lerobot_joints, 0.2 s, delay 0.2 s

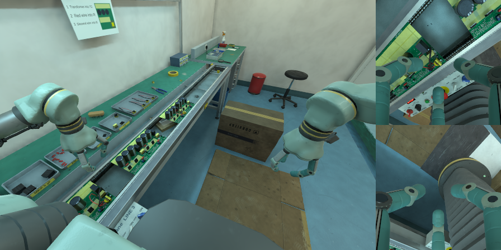R joints 124 30 -129 111 -87 74 41, 420 -163 278, 1 0 -100, -100 -5 -1, 41, tips 0 -29 146, 25 14 147, -25 14 147. L joints 125 101 -116 132 -134 131 -30, 215 458 243, -3 -1 -100, 96 -27 -3, 49, tips 0 33 147, 28 -16 146, -28 -16 147. Torso joints 357. Base. Head 22 42. Camera 59 34 675, 71 28 -65, 38 -93 1
{"right_j1.pos": 123.8, "right_j2.pos": 30.4, "right_j3.pos": -129.5, "right_j4.pos": 111.5, "right_j5.pos": -87.3, "right_j6.pos": 73.9, "right_j7.pos": 41.4, "right_grip.pos": 29, "right_thumb_x.pos": 0.0, "right_thumb_y.pos": -29.0, "right_thumb_z.pos": 146.4, "right_index_x.pos": 24.5, "right_index_y.pos": 14.3, "right_index_z.pos": 146.7, "right_middle_x.pos": -24.8, "right_middle_y.pos": 14.2, "right_middle_z.pos": 147.0, "left_j1.pos": 125.4, "left_j2.pos": 101.2, "left_j3.pos": -115.6, "left_j4.pos": 132.2, "left_j5.pos": -133.6, "left_j6.pos": 130.8, "left_j7.pos": -30.3, "left_grip.pos": 35, "left_thumb_x.pos": 0.0, "left_thumb_y.pos": 32.6, "left_thumb_z.pos": 146.6, "left_index_x.pos": 28.3, "left_index_y.pos": -16.0, "left_index_z.pos": 146.4, "left_middle_x.pos": -28.2, "left_middle_y.pos": -16.5, "left_middle_z.pos": 146.7, "t1.pos": 356.8, "forward.pos": 0.0, "left.pos": 0.0, "turn_left.pos": 0.0, "pan.pos": 22.1, "tilt.pos": 42.1}

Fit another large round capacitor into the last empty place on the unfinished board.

{"right_j1.pos": 123.9, "right_j2.pos": 30.3, "right_j3.pos": -129.5, "right_j4.pos": 111.3, "right_j5.pos": -87.2, "right_j6.pos": 74.0, "right_j7.pos": 41.2, "right_grip.pos": 29, "right_thumb_x.pos": 0.0, "right_thumb_y.pos": -29.4, "right_thumb_z.pos": 146.4, "right_index_x.pos": 24.7, "right_index_y.pos": 14.6, "right_index_z.pos": 146.8, "right_middle_x.pos": -24.9, "right_middle_y.pos": 14.3, "right_middle_z.pos": 146.9, "left_j1.pos": 103.6, "left_j2.pos": 114.3, "left_j3.pos": -94.3, "left_j4.pos": 125.5, "left_j5.pos": -137.6, "left_j6.pos": 132.4, "left_j7.pos": -48.3, "left_grip.pos": 34, "left_thumb_x.pos": 0.0, "left_thumb_y.pos": 32.7, "left_thumb_z.pos": 146.6, "left_index_x.pos": 27.9, "left_index_y.pos": -15.8, "left_index_z.pos": 146.3, "left_middle_x.pos": -28.3, "left_middle_y.pos": -16.6, "left_middle_z.pos": 146.6, "t1.pos": 356.2, "forward.pos": 0.0, "left.pos": 0.1, "turn_left.pos": 0.0, "pan.pos": 22.0, "tilt.pos": 42.1}
